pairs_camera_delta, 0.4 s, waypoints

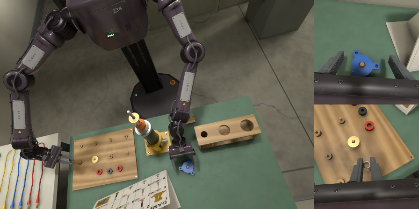R -484 317 1016, 71 42 56, -27 90 -34, 14. L 143 314 920, 26 93 25, -96 23 13, 96. Base. Camera 1745, -21 -40 -89

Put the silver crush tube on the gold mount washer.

R: position x=+51 y=-76 z=-111 rotation rx=-0.6 ry=-0.7 rz=-1.8 grip=-14 | L: position x=+0 y=+0 z=+0 | base forward=+0 left=+0 turn_left=+0.0
